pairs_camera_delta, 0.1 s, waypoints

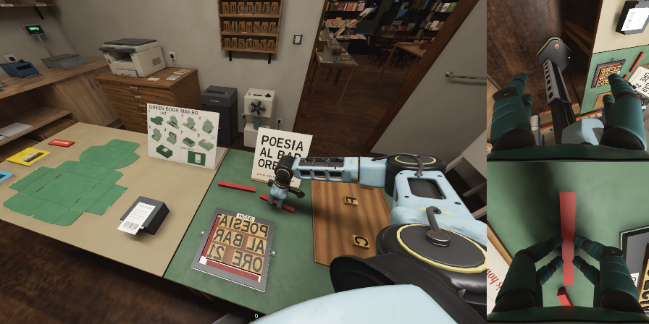R 149 177 717, 0 71 70, -49 61 -62, 13, tips 19 -14 131, 19 15 131, -19 15 131, -19 -14 131. L -474 280 150, 35 54 76, 28 -84 47, 112, tips 19 66 131, 19 -66 131, -19 -66 131, -19 66 131. Base. Camera 655, 0 -72 -70

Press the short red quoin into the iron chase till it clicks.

R: position x=+0 y=-20 z=-20 rotation rx=-0.1 ry=+0.4 rz=+0.8 grip=-13 thumb thumb_x=+0 thumb_y=+10 thumb_z=-4 index index_x=+0 index_y=-15 index_z=-6 middle middle_x=+0 middle_y=-15 middle_z=-6 ring ring_x=+0 ring_y=+15 ring_z=-6 | L: position x=+0 y=+0 z=+0 rotation rx=+0.2 ry=+0.3 rz=+0.3 | base forward=+0 left=+0 turn_left=+0.0
